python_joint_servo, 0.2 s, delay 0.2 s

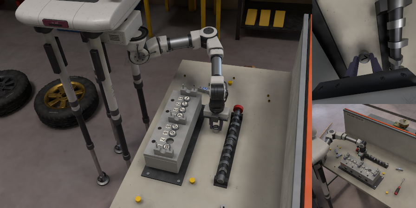R joints -31 94 97 108 88 83 13, 684 -185 853, 0 0 -100, 100 1 0, 33. Torso joints 622. Base. Camera 891 -1220 1997, -32 66 -68, 93 34 -11
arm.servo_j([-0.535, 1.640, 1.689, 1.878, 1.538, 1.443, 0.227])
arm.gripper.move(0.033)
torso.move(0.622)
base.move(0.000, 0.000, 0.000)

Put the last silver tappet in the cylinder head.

arm.servo_j([-0.486, 1.706, 1.604, 1.908, 1.452, 1.500, 0.148])
arm.gripper.move(0.022)
